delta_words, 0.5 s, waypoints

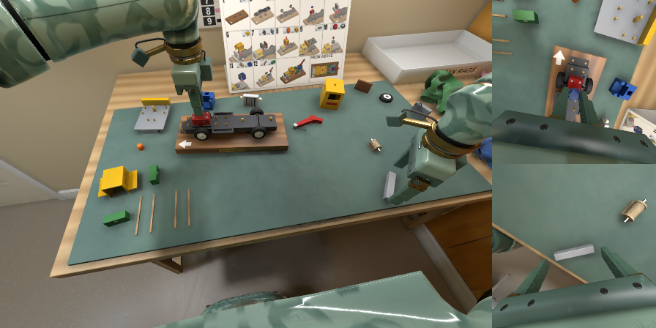R 344 391 229, 0 100 0, 49 0 87, 98. L -116 322 398, 0 100 0, -4 0 100, 21. Base. Head -10 55. Camera 437, 0 82 57, 100 0 0

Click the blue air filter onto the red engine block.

R right 0 L left 1 down 10 tipaway 0 close 21 B500500500
